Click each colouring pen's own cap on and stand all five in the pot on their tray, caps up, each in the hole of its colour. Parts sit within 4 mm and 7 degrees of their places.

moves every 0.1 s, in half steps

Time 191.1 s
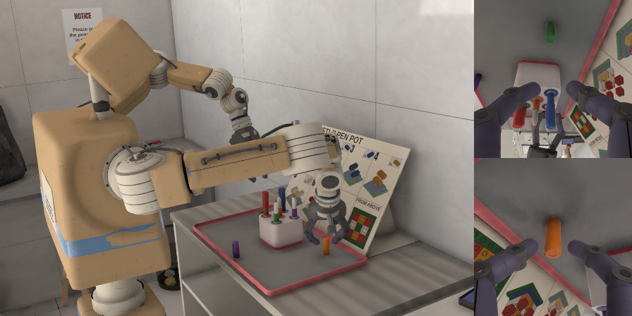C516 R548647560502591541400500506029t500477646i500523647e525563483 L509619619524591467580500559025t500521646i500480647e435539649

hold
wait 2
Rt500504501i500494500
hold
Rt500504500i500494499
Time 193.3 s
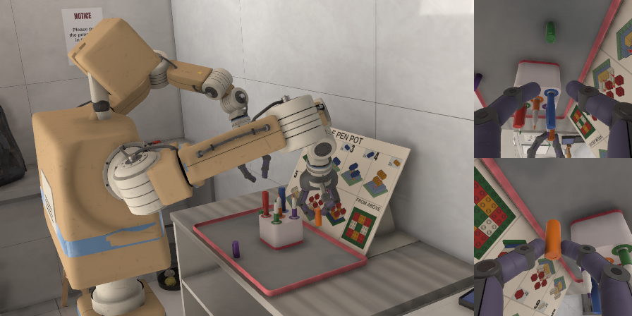C516 R543625565502591542400504496011t500486646i500514646e522549484 L509619619524591467580500559025t500521646i500480647e435539649

R449412540502474492500
R442420545503470488500
R433426554503466486500
R432454556503464486500
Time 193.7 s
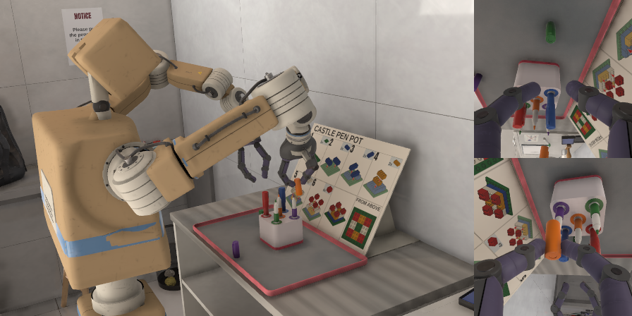C516 R533609573500590543403511478011t500486646i500514646e517539491 L509619619524591467580500559025t500521646i500480647e435539649

R429490559504464487500
R445516544504472491500
R472528522503484495500
R491524505
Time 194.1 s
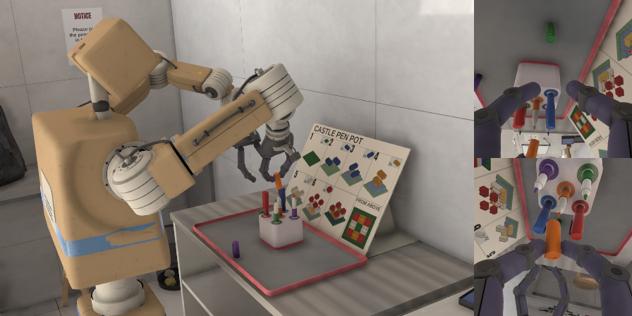C516 R520609585498589545412520456011t500486646i500514646e515539498 L509619620524591467580500559025t500521646i500480647e435539649

hold
hold
hold
hold
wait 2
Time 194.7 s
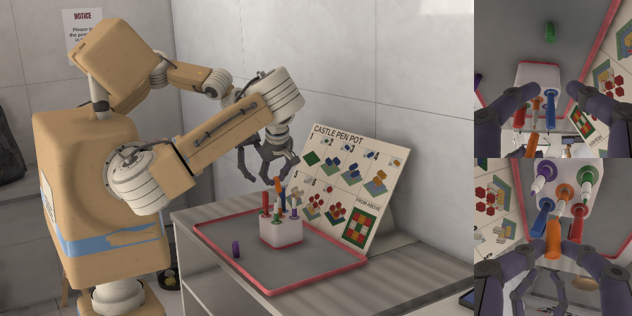C516 R520611585498589545412520456011t500486646i500514646e515540498 L509619620524591467580500559025t500521646i500480647e435539649

R500498496
hold
hold
hold
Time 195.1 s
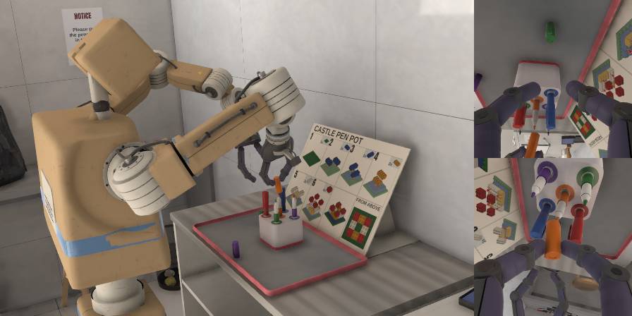C516 R520611585498589545412520456011t500486646i500514646e515540498 L509619620524591467580500559025t500521646i500480647e435539649

R495510497e501504503
R491522496e504510502
R491522496e506514501
R494516495e506512501
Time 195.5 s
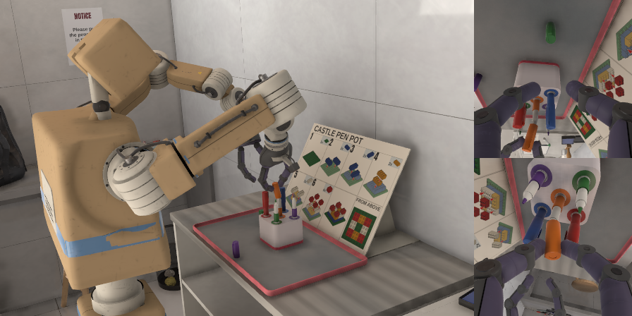C516 R519615584498589545412520456011t500486646i500514646e516542498 L509619620524591467580500559025t500521646i500480647e435539649

R495510496e504508502
R497506496
R502502501
R507500504
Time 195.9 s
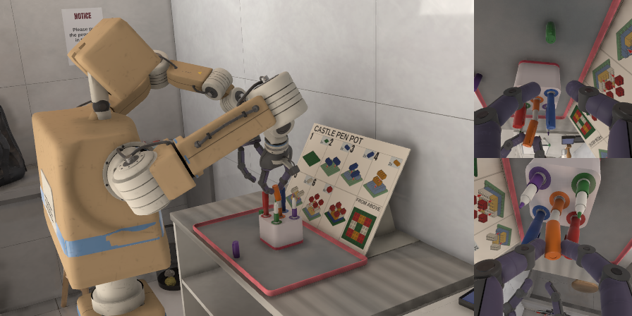C516 R519617584498589545412520456011t500486646i500514646e516542498 L509619620524591467580500559025t500521646i500480647e435539649

R508498502
R508500502498500504500
R506502501494500513500
R504502500490500520500
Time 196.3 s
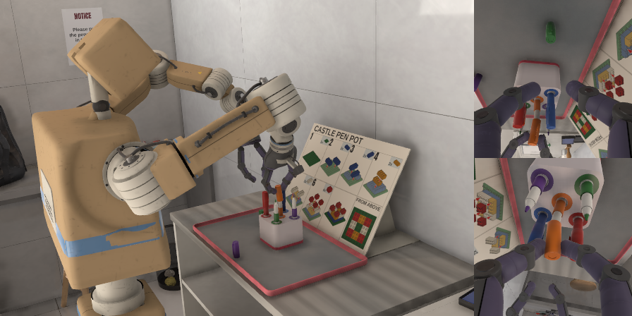C516 R521617585492590542411513456011t500486646i500514646e516544500 L509619620524591467580500559025t500521646i500480647e435539649

R503500499489500522500
R500502500490500520500
hold
hold
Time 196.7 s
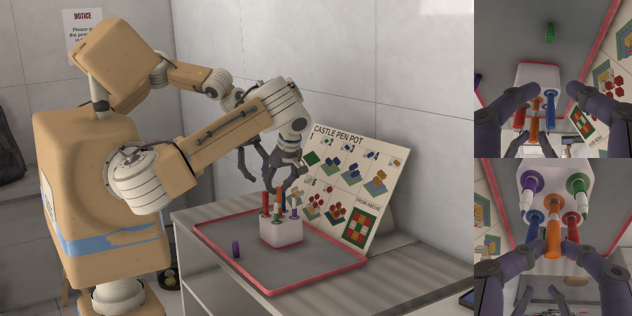C516 R521618585482591537411501455011t500486646i500514646e514545505 L509619620524591467580500559025t500521646i500480647e435539649

hold
hold
R499504497
R499512497
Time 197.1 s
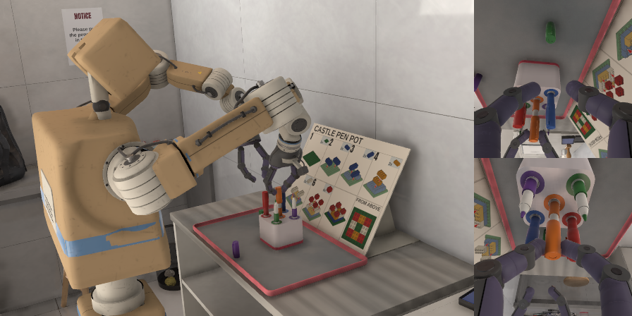C516 R521619585482591537411501455011t500486646i500514646e514546505 L509619620524591467580500559025t500521646i500480647e435539649

R498514495
R498512495498500499500
hold
hold
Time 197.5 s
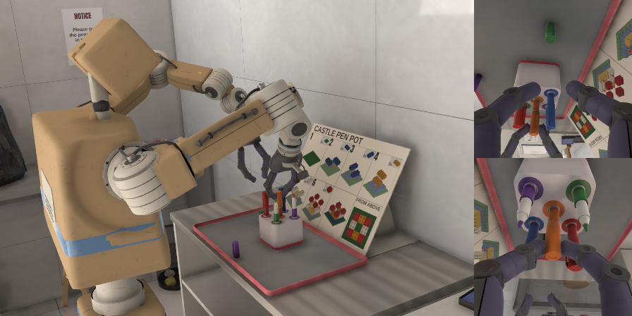C516 R521622585483591537411501455011t500486646i500514646e515547506 L509619620524591467580500559025t500521646i500480647e435539649

R499498497
hold
Rt500507497i500490496
Rt500502499i500497499
Rt500499500i500501500
Rt500497500i500503500
Rt500496500i500504500
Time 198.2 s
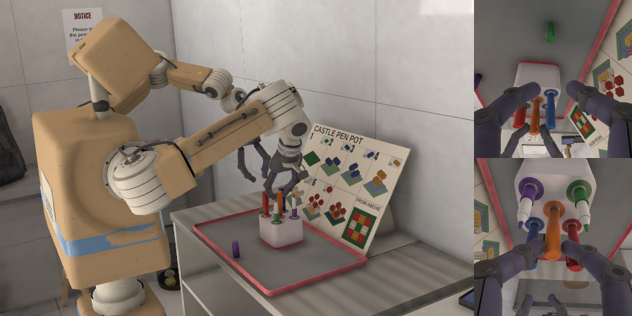C516 R521622585483591537411501455016t500483646i500516647e515547506 L509619620524591467580500559025t500521646i500480647e435539649

hold
hold
Rt500499500i500502500
R496494498i500501500
R497476496
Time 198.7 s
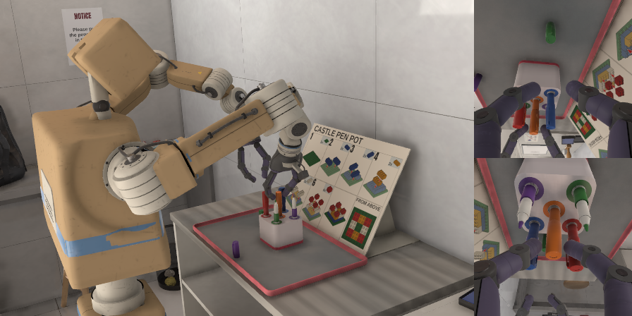C516 R521621585483591537411501455021t500481646i500519647e515547506 L509619620524591467580500559025t500521646i500480647e435539649

R497458496501500503500
R499468497
R499488497
hold
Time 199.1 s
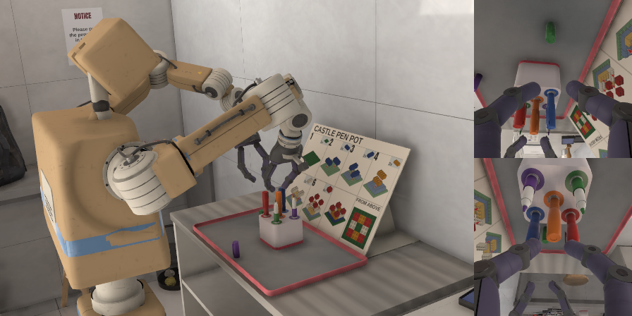C516 R521616585481591537411500455022t500480646i500519647e514544506 L509619620524591467580500559025t500521646i500480647e435539649

hold
Rt500505500i500495500
hold
Rt500505500i500495500
Rt500505500i500495500
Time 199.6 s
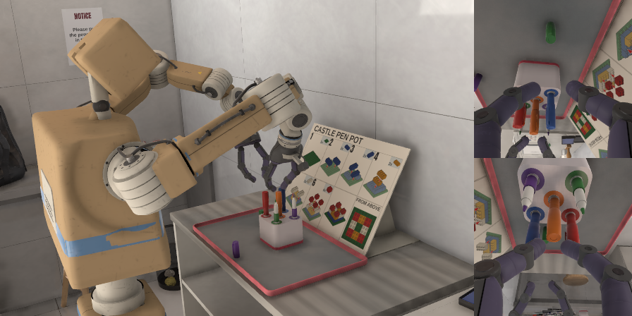C516 R521616585481591537411500455013t500485646i500515647e514544506 L509619620524591467580500559025t500521646i500480647e435539649

Rt500505500i500495500
Rt500505500i500495500
Rt500505500i500495500
Rt500505500i500495500
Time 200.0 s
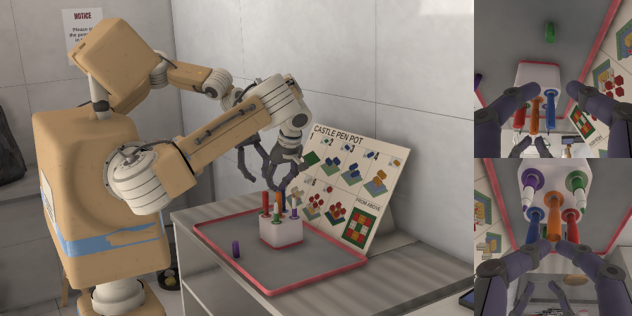C516 R521616585481591537411500455002t500491646i500509647e514544506 L509619620524591467580500559025t500521646i500480647e435539649

Rt500504500i500495500
R497504496t500507497i500489495
R497512496t500518490i500473485
R497518496t500514493i500480489
